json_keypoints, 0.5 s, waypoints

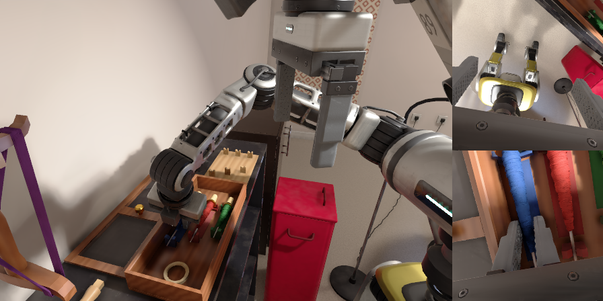R 501 -240 29, 0 -39 -92, -90 41 -17, 16. L 341 -22 346, 0 0 -100, 0 -100 0, 110. Base. Camera 464 246 469, -12 -88 -47, -99 14 0
{"right": {"points": [501.3, -193.1, 139.1, 517.6, -247.3, 31.7, 485.3, -232.6, 25.5]}, "left": {"points": [340.8, -21.5, 465.7, 341.0, -86.9, 345.9, 340.9, 43.1, 345.5]}, "base": [0.0, 0.0, 0.000]}

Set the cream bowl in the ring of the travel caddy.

{"right": {"points": [498.4, -213.1, 199.2, 514.8, -267.1, 91.7, 482.5, -252.3, 85.5]}, "left": {"points": [341.5, -21.7, 464.9, 341.7, -87.1, 345.1, 341.6, 42.9, 344.7]}, "base": [0.7, 0.0, 0.000]}
